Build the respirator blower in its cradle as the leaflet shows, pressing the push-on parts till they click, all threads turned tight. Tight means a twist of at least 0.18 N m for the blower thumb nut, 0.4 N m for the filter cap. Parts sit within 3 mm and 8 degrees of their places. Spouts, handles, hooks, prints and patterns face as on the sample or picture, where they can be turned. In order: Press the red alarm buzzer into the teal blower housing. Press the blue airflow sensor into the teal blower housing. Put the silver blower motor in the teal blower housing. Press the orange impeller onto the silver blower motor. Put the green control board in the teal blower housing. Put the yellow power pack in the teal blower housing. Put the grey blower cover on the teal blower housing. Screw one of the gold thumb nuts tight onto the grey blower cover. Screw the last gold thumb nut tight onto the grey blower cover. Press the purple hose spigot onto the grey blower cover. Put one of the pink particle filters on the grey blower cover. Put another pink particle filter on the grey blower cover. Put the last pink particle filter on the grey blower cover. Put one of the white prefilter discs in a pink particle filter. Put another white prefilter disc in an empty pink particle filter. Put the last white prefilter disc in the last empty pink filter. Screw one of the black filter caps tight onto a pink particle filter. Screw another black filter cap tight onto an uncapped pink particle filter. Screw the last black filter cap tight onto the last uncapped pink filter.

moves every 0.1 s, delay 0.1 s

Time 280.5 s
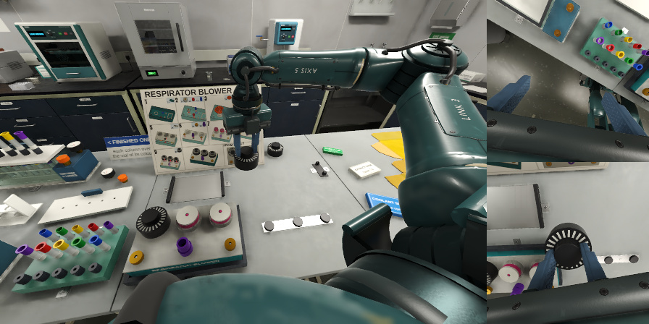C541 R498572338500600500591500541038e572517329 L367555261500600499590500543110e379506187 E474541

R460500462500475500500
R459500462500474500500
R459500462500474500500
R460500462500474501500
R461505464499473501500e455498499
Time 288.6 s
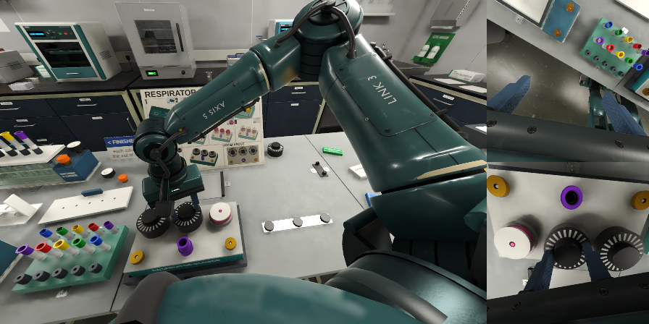C541 R463593307500600499421499439045e530508327 L367556261500600499590500543110e379506187 E474541

R500500500500445500500e503509505
R500500500500446500500
R500500500501446500500
R500500500501445500500
R500500500500445500500
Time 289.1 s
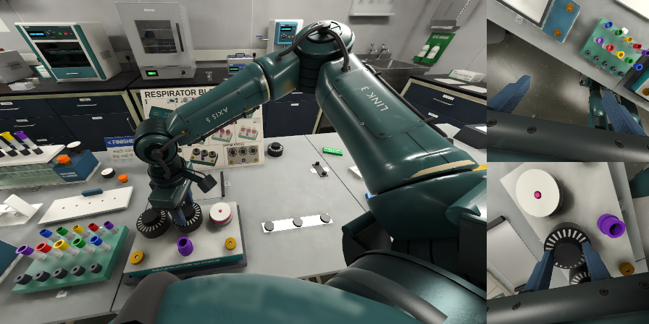C541 R463593307500600500511500401045e531514330 L367556261500600499590500543110e379506187 E474541

R500500500500446500500e502508503
R500500500500446500500
R501500500501445500500
R500500500500445500500
R500501500500446500500e500507502
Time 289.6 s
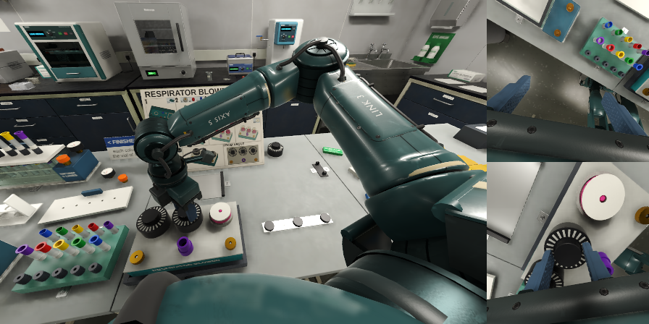C541 R464593307500600500590500457045e532519331 L367556261500600499590500543110e379506187 E474541

R500500500500445500500
R500500500501445500500
R500500500501446500500
R500500500500446500500
R500500500500445500500e501504501
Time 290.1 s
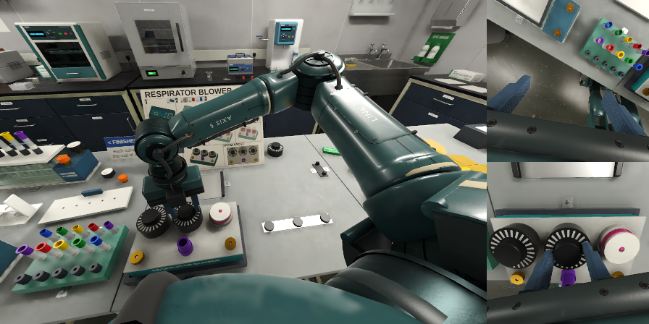C541 R464593307500600500584500554045e533523333 L367556261500600499590500543110e379506187 E474541

R500500500501445500500
R500500499501446500500
R500500500500447500500
R500501500500463500500
R500500500500485500500
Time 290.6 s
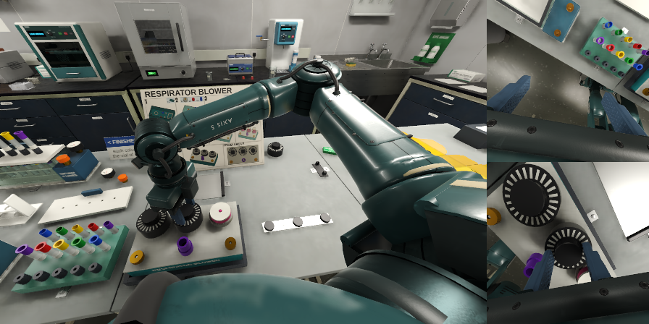C541 R464593307500600499503501600045e533526333 L367555261500600499590500543110e379506187 E474541

R500500500
R500500500500500500488
hold
R500500500
hold
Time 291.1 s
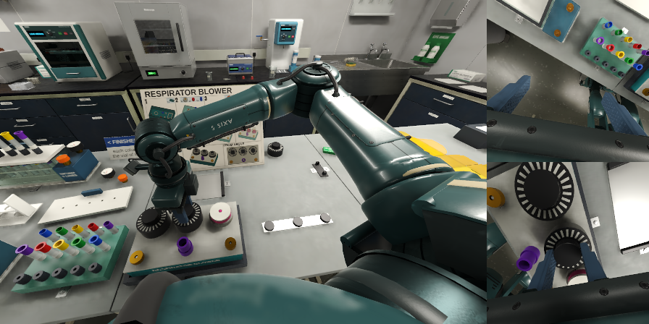C541 R464593307500600499496501600037e533526333 L367555261500600499590500543110e379506187 E474541

hold
R500500500500500500494
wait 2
R500500500500523500500e499495499
R500500500500545500500
R500500500500553500500
R500500500499554500500e499493498
R500500500499554500500
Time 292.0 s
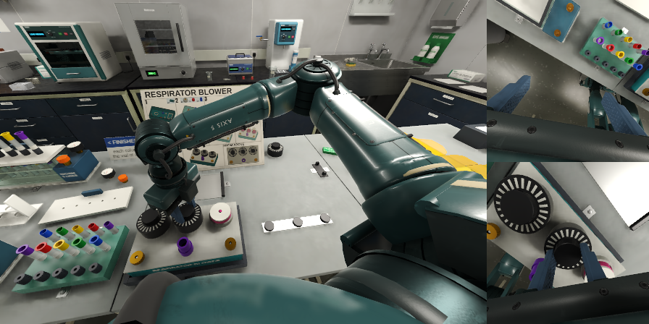C541 R464593307500600500555500584037e532523333 L367556261500600499590500543110e379507187 E474541

R500500500499554500500
R500500500499554500500
R500500500499554500500
R500500500499554501500e500492498
R500500500499554501500
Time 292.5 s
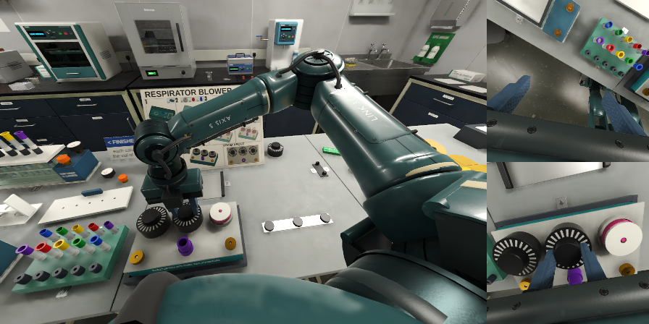C541 R464593307500600500600500499037e532520332 L367556261500600499590500543110e379506187 E474541

R500500500499554501500
R500500500499554501500e499492497
R500500500499554501500
R500500500499554500500
R500500500500553500500
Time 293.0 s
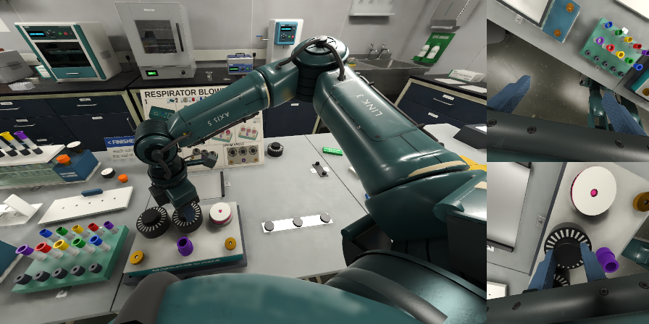C541 R463593307500600500553500415037e531516330 L367556261500600499590500543110e379506187 E474541

R500500500499554500500e499489496
R500500500499554500500
R500500500499554500500
R500500500499554500500
R500500500499554500500
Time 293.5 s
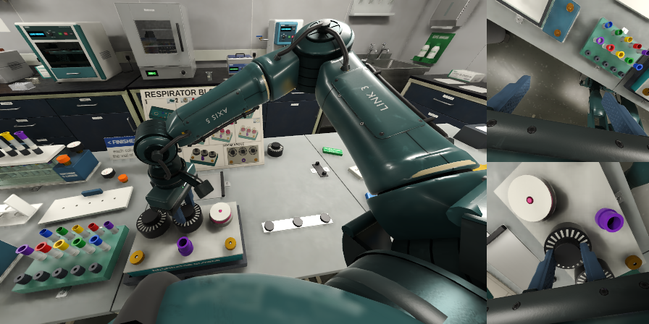C541 R463594307500600500467500406037e530511328 L367556261500600499590500543110e379506187 E474541

R500500500499554501500e498487494
R500500500499554501500
R500500500499554501500
R500500500499554501500
R500500500499554501500e497486491
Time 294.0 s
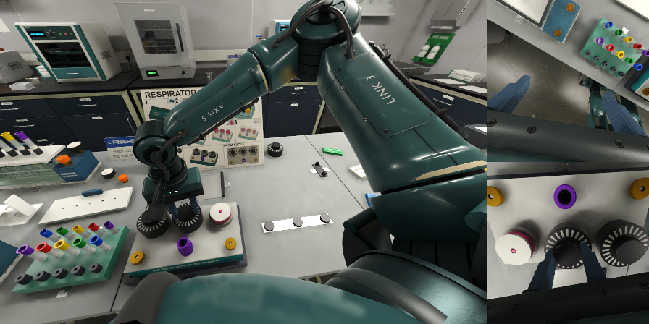C541 R464594307501600500401501487037e527504324 L367556261500600499590500543110e379506187 E474541

R500500500499554501500
R500500500499554501500
R500500500500550501500
R500500500500533501500
hold
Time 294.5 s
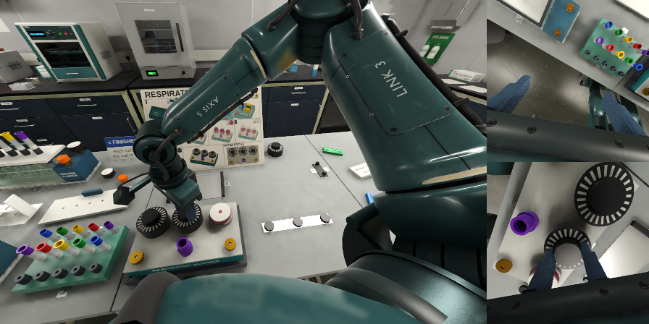C541 R464594307500600500426500567039e525498320 L367556261500600499590500543110e379506187 E474541

hold
hold
R500500500500502500510
R500500500500502500507
hold
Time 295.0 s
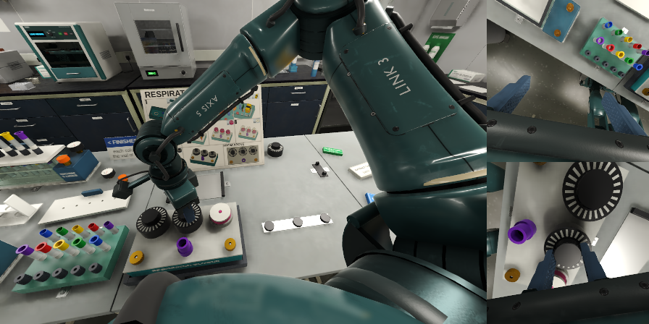C541 R464594307500600499434500575043e525497319 L367556261500600499590500543110e379506187 E474541

hold
R500494500
R500483501500501500500
R503470504500503500500
R507459509500506500500
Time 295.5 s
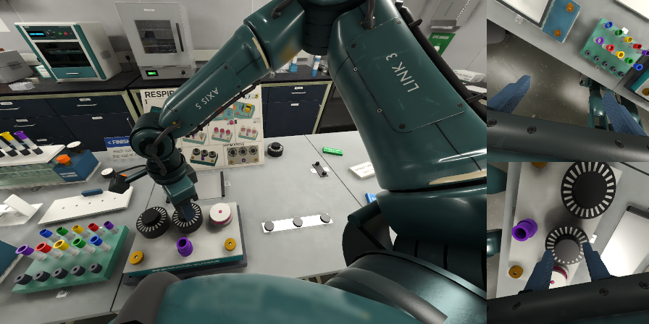C541 R464587307500600499436500577045e528494318 L367556261500600499590500543110e379506187 E474541

R514458517500507500500
R521465527500508500500
R527477535500508500506
R531488540500507500500
R533496542500506499500
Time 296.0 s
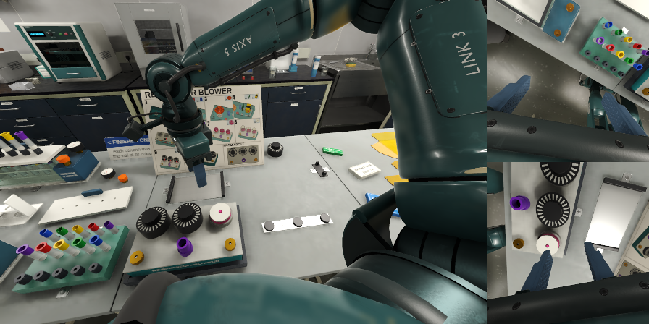C541 R474572320499600500447500585051e543490318 L367556261500600499590500543110e379506187 E474541

R533499542500506499500
R532500542500507500500
R532500542500507500500e529517508
R533501543500506499500e529524511
R533501543501506499500e527524509
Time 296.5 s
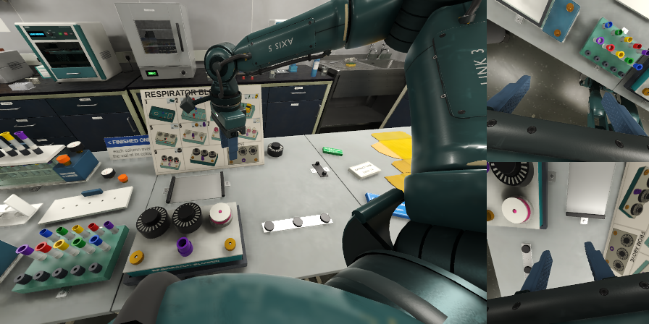C541 R492571343499600499457501590051e560495321 L367556261500600500590500543110e379506187 E474541

R533500542501506500500e524523507
R532500541500506500500e520521506
R533501542500506500500
R533501542500506500500
R533500542501506499500e508516504
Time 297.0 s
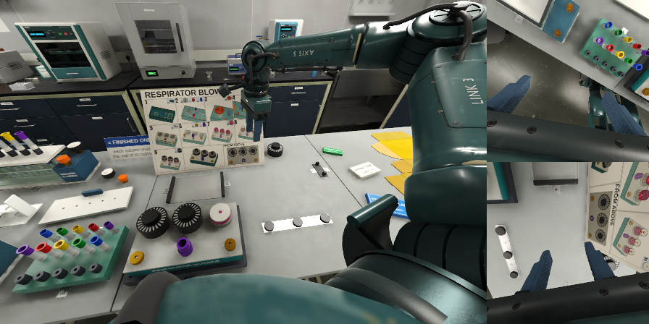C541 R511572368499600499468501595051e573509325 L367556261500600500590500543110e378507187 E474541

R532500542501507499500
R532503542500507500500
R532507541500507500500
R530515539501507500500
R527525536501507500500
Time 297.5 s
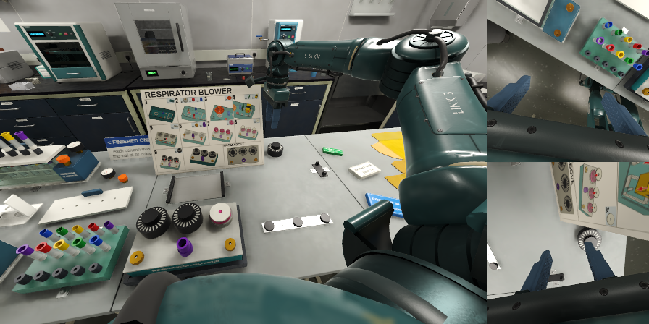C541 R529575390499600499481501598051e572516329 L367556261500600500590500543110e379507187 E474541

R523534531501505499500
R518542524
R511545517
R506545510
R502537505
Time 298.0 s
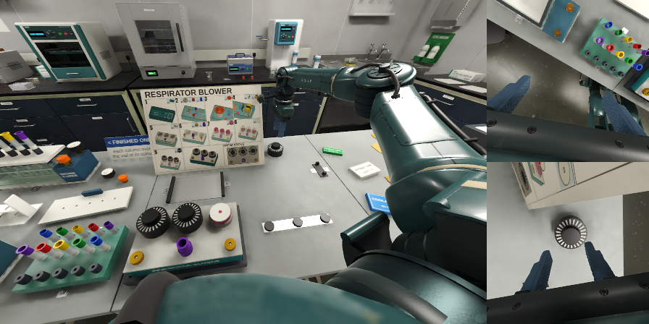C541 R538596401500600499485501599051e567529333 L367556261500600499590500543110e379506187 E474541

R500523502
R499511500
R500504500
hold
hold
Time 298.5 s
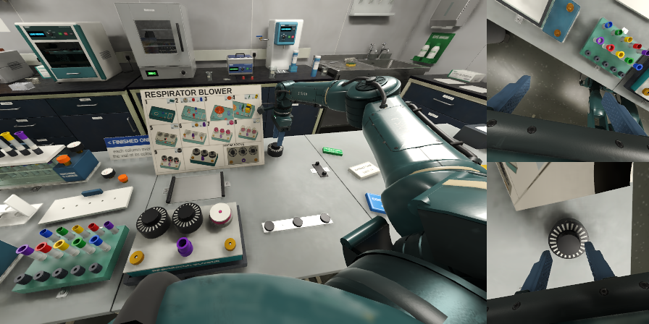C541 R538603402500600500485500599051e566532334 L367556261500600499590500543110e379506187 E474541

hold
R498509500
R498518500
R498519500
R499514501500500500479
R500507500
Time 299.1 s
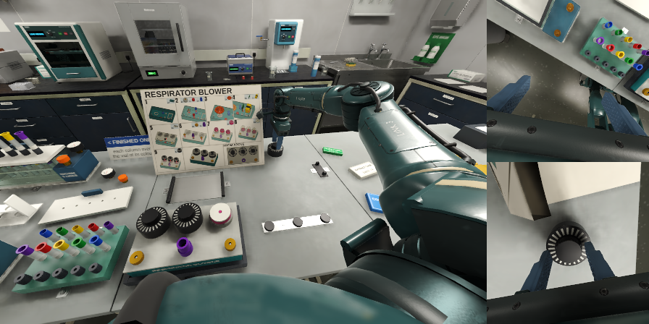C541 R537609402500600500485500599051e564536334 L367556261500600499590500543110e379506187 E474541

hold
R501500500
hold
hold
R500498500
R500488500500500500490
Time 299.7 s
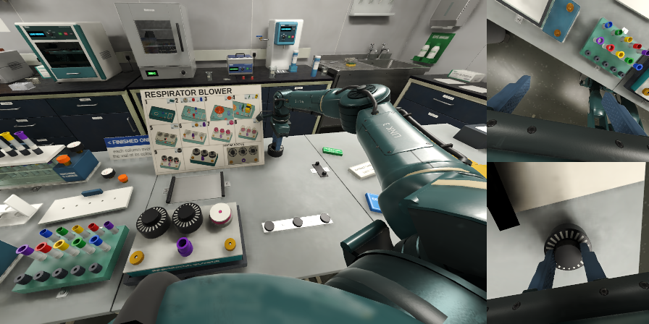C541 R538611402500600500485500599037e564536334 L367556261500600499590500543110e379506187 E474541

R500475499
R503462494
R507455486
R512459473
R516470461499500501500
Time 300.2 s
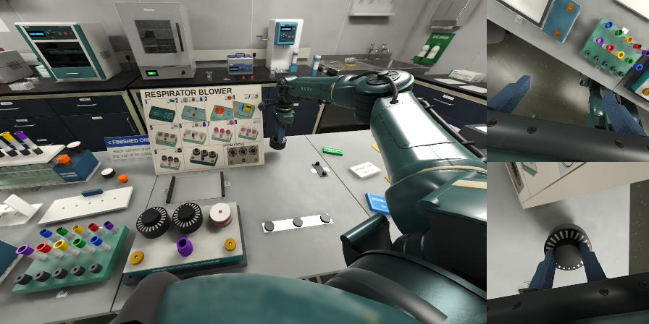C541 R539596399500600500485500599037e571528332 L367556261500600499590500543110e379506187 E474541

R517485454
R514495450499499500500
R504499451499494499500
R494499455499487500500
R486499461499478500500
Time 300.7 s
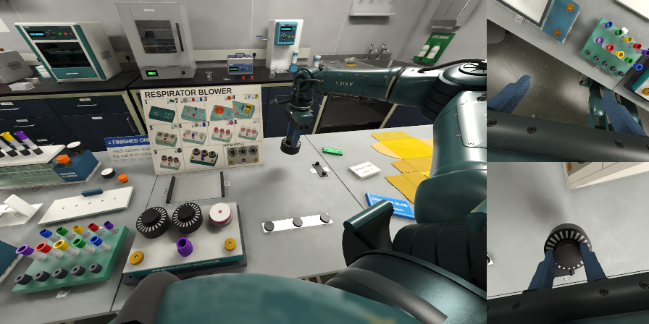C541 R545587375500600500482500598037e594524319 L367556261500600499590500543110e378506187 E474541

R481499466500471500500
R475499468500468500500
R472499468500468500500
R469498468500468500500
R467498468499468500500
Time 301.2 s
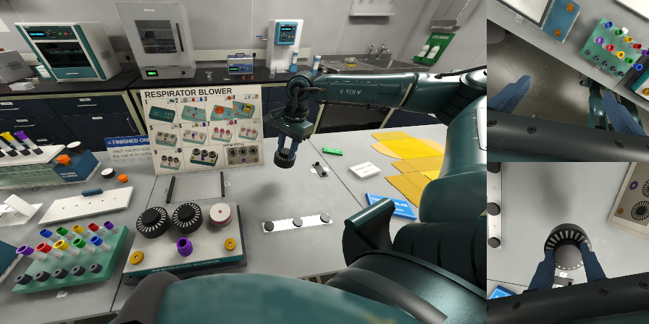C541 R533586354500600500431500573037e597524317 L367556261500600499590500543110e379506187 E474541

R466497469499468500500e483490510
R466498469500468500500e481488510
R466497468500468500500e478489511
R466497468500468500500e476490512
R467497468500468500500e473491512
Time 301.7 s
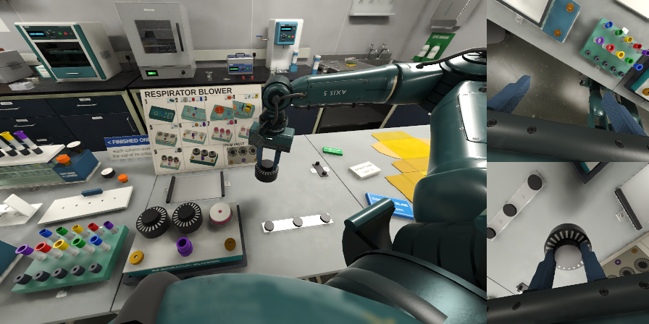C541 R514585337500600500402500521037e585518323 L367556261500600499590500543110e379506187 E474541

R467498468500468500500e472490511
R467498468500468501500
R466497468500468501500
R466498469499468500500
R467499469499468500500
